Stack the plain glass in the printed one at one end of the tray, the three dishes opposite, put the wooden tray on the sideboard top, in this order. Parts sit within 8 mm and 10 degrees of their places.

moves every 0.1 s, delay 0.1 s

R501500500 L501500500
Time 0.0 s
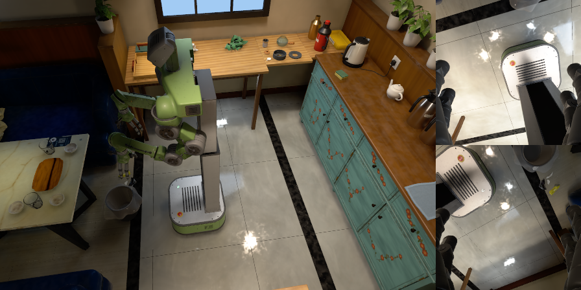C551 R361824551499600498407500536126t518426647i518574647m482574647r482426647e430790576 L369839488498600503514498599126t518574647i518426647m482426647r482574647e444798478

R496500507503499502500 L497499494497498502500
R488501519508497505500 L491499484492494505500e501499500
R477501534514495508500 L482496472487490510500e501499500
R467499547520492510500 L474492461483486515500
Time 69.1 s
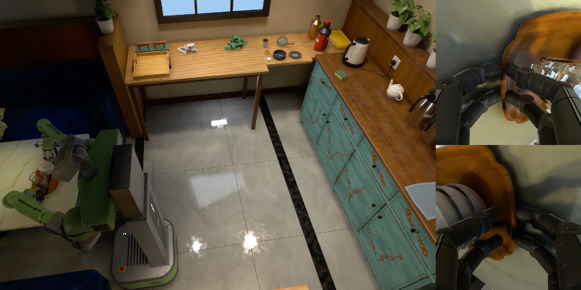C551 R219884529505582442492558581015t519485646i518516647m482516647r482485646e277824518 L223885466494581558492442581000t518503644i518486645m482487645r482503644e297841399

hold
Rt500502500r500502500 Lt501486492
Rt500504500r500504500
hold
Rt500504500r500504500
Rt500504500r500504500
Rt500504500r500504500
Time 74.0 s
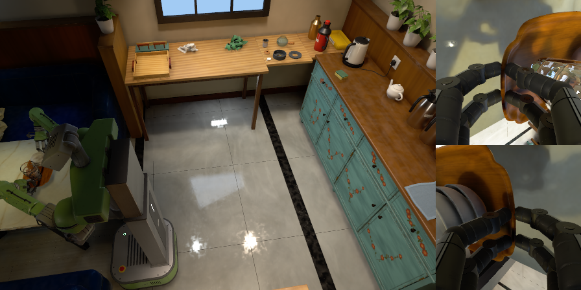C551 R219858529506581442492558581000t518497644i518513645m482513645r482497644e278802518 L223858466494582558492442581000t519503644i518486645m482487645r482503644e297816398

R501488498e499492500 L501488501e498490501
R501489498e499493500 L502489501e498491501
R502490497e499493500 L502489501e498491501
R502489497e499492499 L501488500e498490501
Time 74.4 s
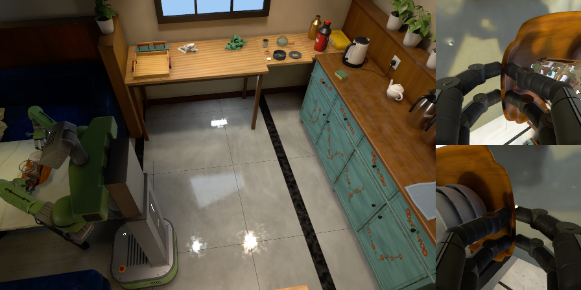C551 R219855529506581442492558581000t518497644i518513645m482513645r482497644e278799518 L223855466494582558492442581000t519503644i518486645m482487645r482503644e297813399

Rt501514492i499470483m499469482r499523485e498494500 L501490500e498491501
Re498498500 Le498494501
Re498500500 Lt500487493r500476485e498496501
hold
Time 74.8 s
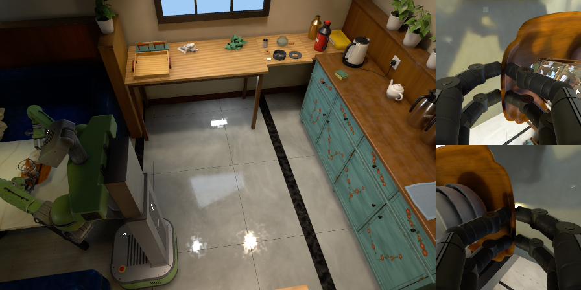C551 R219854529506581442492558581000t519497644i518513645m482513645r482497644e278797518 L223854466494582558492442581000t518503644i518486645m482487645r482503644e297811398

hold
hold
B498500502
B494500505
B489499509
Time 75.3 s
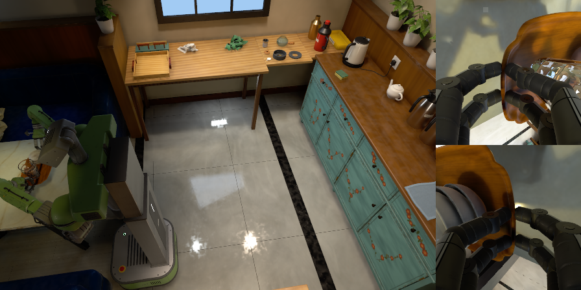C551 R219854528506581442492558581000t519497644i518513645m482513645r482497644e278797518 L223854466494582558492442581000t518503644i518486645m482487645r482503644e298811398

B484499514
B478499518
B473499522
B469498526
